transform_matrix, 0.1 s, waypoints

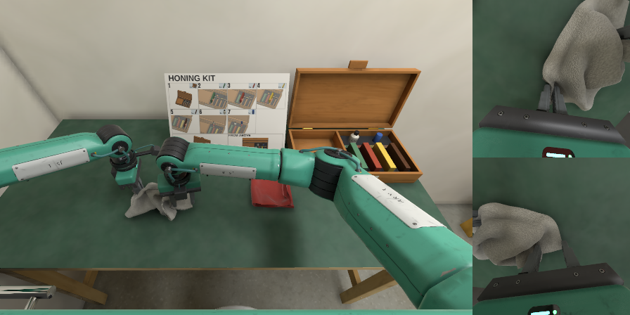R 485 166 827, -2 7 -100, 23 -97 -7, 43. L 533 318 816, -9 -3 -100, -98 -20 9, 7. Base. Head 0 48. Camera 133 2 1433, 66 0 -75, 0 -100 0
right matrix: 0.974 0.227 -0.021 0.485 0.228 -0.971 0.070 0.166 -0.004 -0.073 -0.997 0.827; gripper: 0.043
left matrix: 0.197 -0.977 -0.087 0.533 -0.980 -0.195 -0.028 0.318 0.010 0.090 -0.996 0.816; gripper: 0.007
base: 0.000 0.000 0.000
head: 0.000 0.846

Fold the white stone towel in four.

right matrix: 0.974 0.227 -0.019 0.487 0.228 -0.972 0.064 0.165 -0.004 -0.066 -0.998 0.817
left matrix: 0.195 -0.976 -0.094 0.533 -0.981 -0.195 -0.016 0.319 -0.003 0.095 -0.995 0.812; gripper: 0.008
head: -0.005 0.839
